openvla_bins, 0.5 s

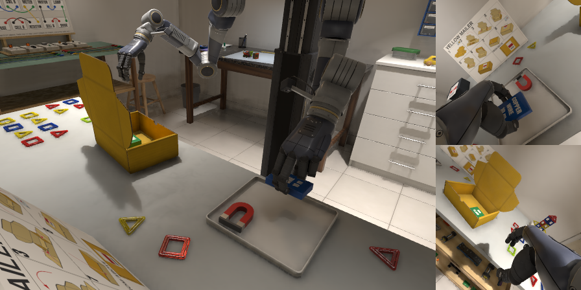R -313 -251 1022, -11 94 33, -47 24 -85, 57, tips 15 11 124, 23 82 125, 6 83 125, -10 40 66, -21 39 59. L 151 74 575, -4 89 45, 67 -31 67, 44, tips 15 -18 124, 24 -77 125, 7 -77 125, -10 -41 57, -22 -40 52. Base. Camera 1209, 3 -88 -47

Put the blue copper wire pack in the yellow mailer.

128 128 128 128 128 128 151 128 128 128 128 128 128 128 128 128 128 128 128 128 128 128 78 86 143 128 131 129 77 128 127 127 127 129 127 128 127 129 127 127 127 128 127 127 128 128 128
